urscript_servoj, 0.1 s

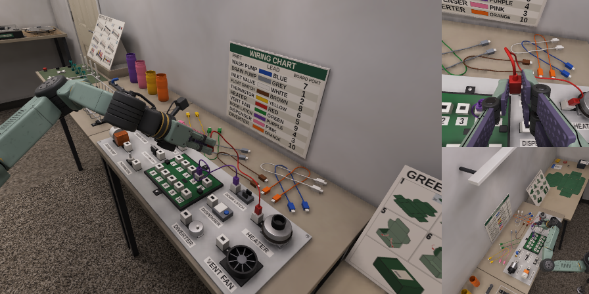R joints -39 104 70 121 119 86 -88, 762 -189 1051, 78 -12 -61, -2 -99 17, 15. Torso joints 618. Base. Camera 391 -648 1450, 56 60 -57, 74 -67 3
servoj([-0.6748, 1.8083, 1.2299, 2.1182, 2.0741, 1.5059, -1.5347])
rq_move(223)
set_torso([0.618])
set_base([0.000, 0.000, 0.0000])

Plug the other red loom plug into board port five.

servoj([-0.6928, 1.7832, 1.4135, 2.2530, 2.3310, 1.4931, -1.6134])
rq_move(254)
